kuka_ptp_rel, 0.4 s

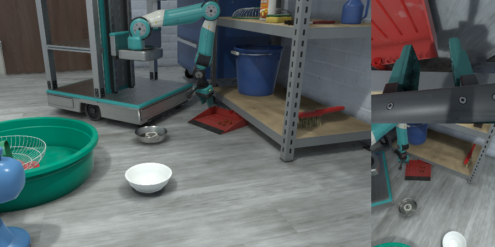R joints -29 71 126 -15 -31 -47, 495 121 85, 11 32 -94, -94 33 0, 40. Torso joints 85. Camera 1276 -1507 607, -46 82 -34, 87 49 0

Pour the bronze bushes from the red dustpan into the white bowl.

PTP_REL {A1 -1.02, A2 4.61, A3 -4.77, A4 0.30, A5 -0.11, A6 1.15}
